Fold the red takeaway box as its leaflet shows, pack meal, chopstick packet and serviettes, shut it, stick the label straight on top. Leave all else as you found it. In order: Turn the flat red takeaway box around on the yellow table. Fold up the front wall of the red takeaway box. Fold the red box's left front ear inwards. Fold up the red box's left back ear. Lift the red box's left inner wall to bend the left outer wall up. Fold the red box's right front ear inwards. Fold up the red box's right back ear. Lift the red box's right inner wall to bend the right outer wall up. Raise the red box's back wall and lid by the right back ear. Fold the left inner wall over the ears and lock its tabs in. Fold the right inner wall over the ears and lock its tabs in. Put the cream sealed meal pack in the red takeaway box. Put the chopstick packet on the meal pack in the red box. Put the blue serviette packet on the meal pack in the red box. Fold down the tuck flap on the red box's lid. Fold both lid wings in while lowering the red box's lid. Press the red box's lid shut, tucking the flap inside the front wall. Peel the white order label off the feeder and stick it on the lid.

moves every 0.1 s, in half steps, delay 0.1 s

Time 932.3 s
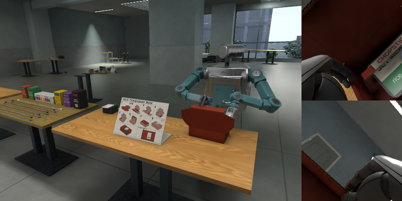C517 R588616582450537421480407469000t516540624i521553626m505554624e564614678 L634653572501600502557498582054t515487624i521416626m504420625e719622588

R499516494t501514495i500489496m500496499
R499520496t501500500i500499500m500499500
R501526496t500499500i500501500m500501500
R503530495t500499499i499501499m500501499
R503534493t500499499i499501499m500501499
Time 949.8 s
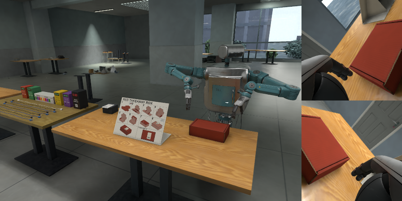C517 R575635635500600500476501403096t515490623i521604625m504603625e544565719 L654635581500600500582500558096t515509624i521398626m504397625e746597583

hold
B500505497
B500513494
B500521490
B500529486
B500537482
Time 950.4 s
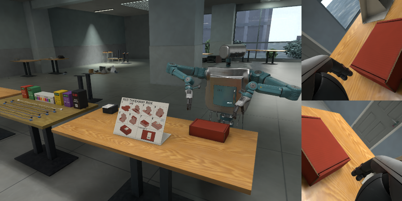C517 R578635634501600501474501404096t515490623i521604625m504603625e548565718 L656635579500600500582500557096t515509624i521398626m504397625e748597579

B500543479
B500549476
B500555474
B500560472
B501563470
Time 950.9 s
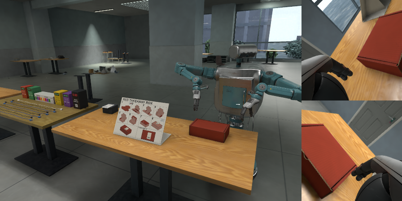C517 R593635628501600500466501406096t515490623i521604625m504603625e570565714 L666635567501600500587499550096t515509624i521398626m504397625e758597560

B501566468
B501568466
B501569466
B501570466
B501570467
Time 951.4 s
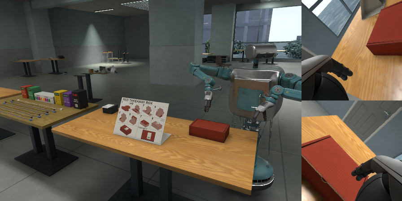C517 R614635618501600500454501411096t515490623i521604625m504603625e602565706 L679635548500600500592500538096t515509624i521398626m504397625e769597529

B501568467
B501565468
B501561470
B500557472
B500553475
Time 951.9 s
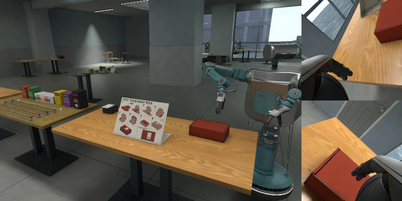C517 R633635604501600500444501417096t515490623i521604625m504603625e632565693 L689635527500600500596500527096t515509624i521398626m504397625e776597497

B500547477
B500540480
B500533484
B500526488
B500518491
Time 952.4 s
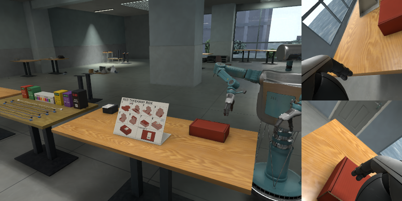C517 R645635594501600500437501422096t515490623i521604625m504603625e651565683 L694635512500600500598500518096t515509624i521398626m504397625e778597476

B500510495
B500504498
B501503498
B503506496
B505510493
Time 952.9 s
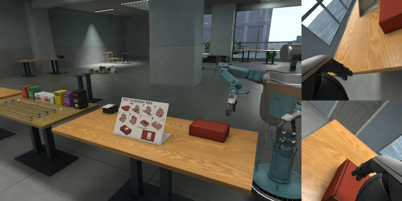C517 R647635592501600500435501424096t515490623i521604625m504603625e656565680 L695635509500600500599500517096t515509624i521398626m504397625e778597470

B506514491
B508518488
B510522485
L500500498 B511525483
B513528481
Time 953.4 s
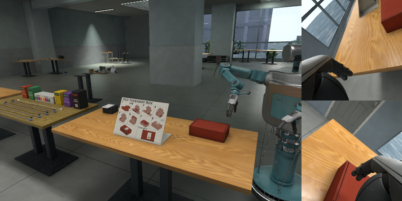C517 R648635588501600500432501426096t515490623i521604625m504603625e659565676 L692635503500600500599500513096t515509624i521398626m504397625e774597461

B515531479
B516534477
B517537474
B519540472
B521543470
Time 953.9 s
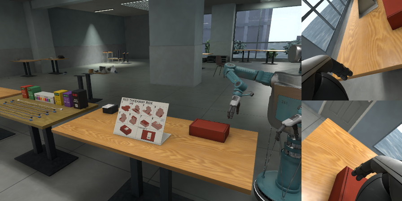C517 R648635579501600500426501432096t515490623i521604625m504603625e667565666 L684635490500600500600500504096t515509624i521398626m504397625e762597442

B522546468
B524549467
B525551465
B526553463
B527555462
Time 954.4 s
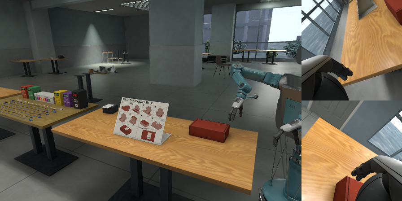C517 R646635565501600500419501442096t515490623i521604625m504603625e676565649 L672635473500600500600500492096t515509624i521398626m504397625e743597416

B528558461
B529559459
B530561457
B531562457
B531563456
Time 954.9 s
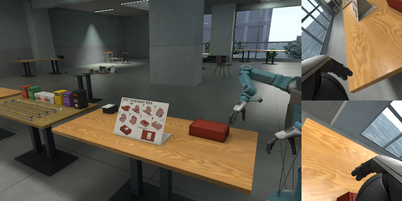C517 R642635550501600500411501455096t515490623i521604625m504603625e684565628 L653635455500600500597500476096t515509624i521398626m504397625e715597387

B532564455
B532566455
B533566455
B533566454
B533567453
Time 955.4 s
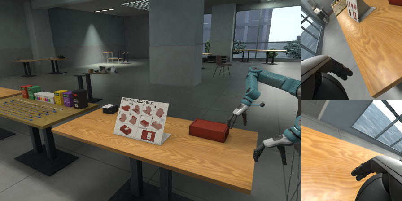C517 R634635533501600500404501471096t515490623i521604625m504603625e689565603 L629635437500600500592500460096t515509624i521398626m504397625e678597360

B533567453
B534567454
B533566454
B533566454
B532565455
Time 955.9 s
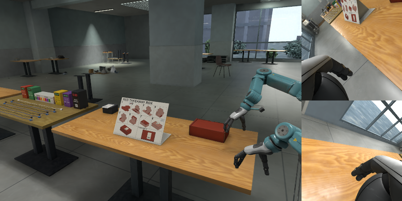C517 R624635517501600500401501489096t515490623i521604625m504603625e690565576 L601635424500600500583499444096t515509624i521398626m504397625e636597339

B532565456
B531563456
B531562457
B530561458
B529559459
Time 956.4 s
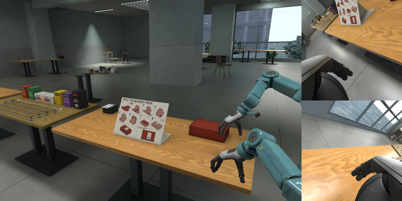C517 R611635504501600500400501506096t515490623i521604625m504603625e687565551 L573635416500600500572500431096t515509624i521398626m504397625e592597327

B528557460
B527555462
B526553463
B525551465
B523549467
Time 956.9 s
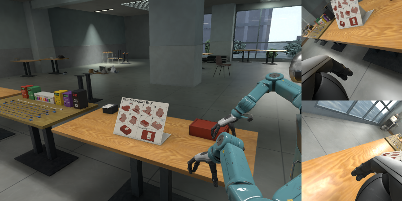C517 R598635495501600500402501521096t515490623i521604625m504603625e680565529 L547635414500600500561500421096t515509624i521398626m504397625e553597322

B522546468
B521543470
B519540472
B517537475
B516534477
